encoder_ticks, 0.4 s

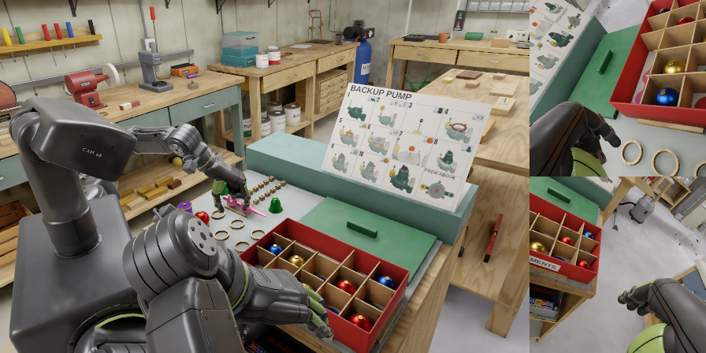R joints 144 78 -72 142 -59 108 -110, 217 -258 1125, 0 0 -100, 100 0 0, 96, tips 15 -12 123, 21 106 124, 4 106 125, -13 107 122, -28 104 102. L joints 104 76 -84 136 85 -71 40, 372 219 997, -1 -3 -100, -91 41 0, 30, tips 15 -16 124, 15 -78 125, 6 -43 74, -10 -40 66, -21 -39 60. Torso joints 344. Base. Camera 72 -526 1531, 41 77 -48, 87 -49 -3
3692,2939,1232,3667,1381,3274,792,96,15,-12,123,21,106,124,4,106,125,-13,107,122,-28,104,102,3233,2916,1097,3594,3018,1241,2499,30,15,-16,124,15,-78,125,6,-43,74,-10,-40,66,-21,-39,60,344,0,0,2048

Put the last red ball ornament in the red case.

3692,2939,1232,3667,1381,3275,792,96,15,-12,123,21,106,124,4,106,125,-13,107,122,-28,104,102,3219,3141,1127,3595,3120,1243,2259,30,15,-16,124,15,-78,125,6,-43,74,-10,-40,66,-21,-39,60,344,0,0,2048
